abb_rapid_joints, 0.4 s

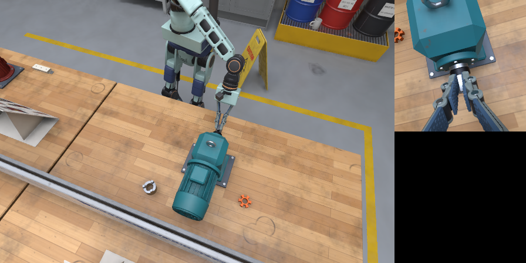R joints -31 52 41 87 109 -52 90, 462 493 181, 44 8 -89, 20 -98 1, 9. Torso joints 427. Base. Camera 979 695 1018, -44 -27 -86, -53 85 0
MoveAbsJ [-30.6,51.7,40.5,86.6,109.2,-51.9,90.3], vmax, fine, tool0;
g_MoveTo 8.7;
Set_torso [427.5];
Set_base [0.0,0.0,0.0];

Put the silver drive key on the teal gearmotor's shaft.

MoveAbsJ [-31.2,52.6,39.4,87.6,107.1,-50.2,92.3], vmax, fine, tool0;
g_MoveTo 0.0;
Set_base [0.1,0.2,0.0];
